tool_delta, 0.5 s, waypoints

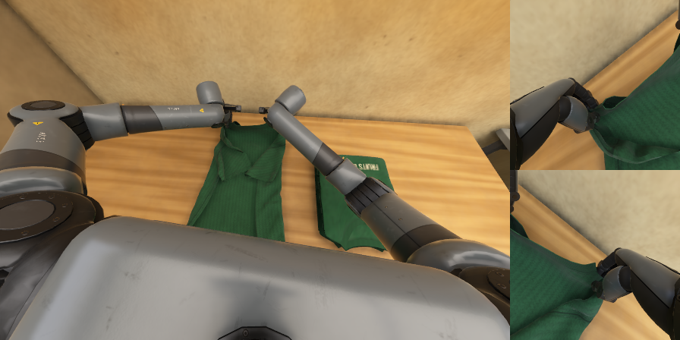R 99 570 505, -2 99 -16, 7 16 98, 0, tips 15 50 119, 25 58 124, 6 59 125, -13 52 121. L -122 571 525, -2 99 -16, -7 -16 -98, 0, tips 16 -47 120, 25 -59 124, 6 -58 124, -13 -53 121. Base. Head 9 62. Camera 642, 0 88 47, 100 0 0

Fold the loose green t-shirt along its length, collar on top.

R501535519508500500500t507523485i498479490m500487494r500500500 L500465519492500500500t506473484i498523489m500511495r500500500
